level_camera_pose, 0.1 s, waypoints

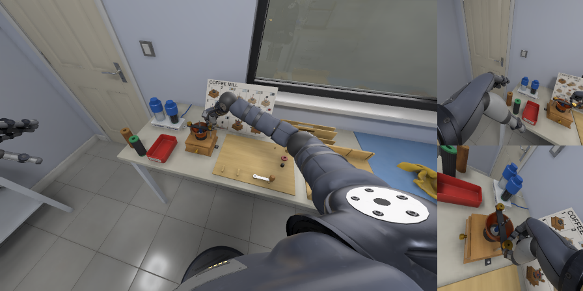R -42 514 581, 0 100 0, -64 0 77, 8, tips 15 31 124, 15 64 126, 6 44 68, -10 40 60, -21 39 55. L -470 271 251, 53 65 54, 50 28 -82, 96, tips 15 12 123, 21 -106 124, 4 -106 125, -13 -107 122, -28 -104 102. Base. Head -24 49. Camera 672, 0 75 66, 100 0 0
R490628395500600500436500577008t500500500i500500500m500500500r500500500l500500500 L383568313553565554550528418096t500500500i500500500m500500500r500500500l500500500 B500500500 E500500

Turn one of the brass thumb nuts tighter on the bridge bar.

R490629395500600500437500577000t502521492i504473490r500500498l500500499 E504500
